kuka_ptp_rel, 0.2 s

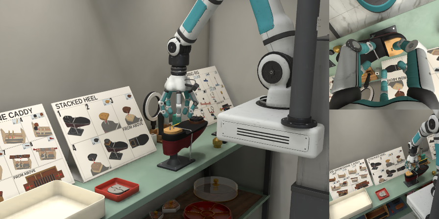R joints 9 16 125 0 39 -27, 479 -65 204, 1 0 -100, 95 30 1, 75, tips 0 -45 147, 43 -14 147, 27 37 147, -27 37 147, -43 -14 147. Torso joints 748. Camera -387 1242 601, 56 -79 -24, -81 -58 0

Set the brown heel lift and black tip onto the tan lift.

PTP_REL {A1 5.53, A2 0.95, A3 -1.47, A4 0.05, A5 0.53, A6 -5.57}
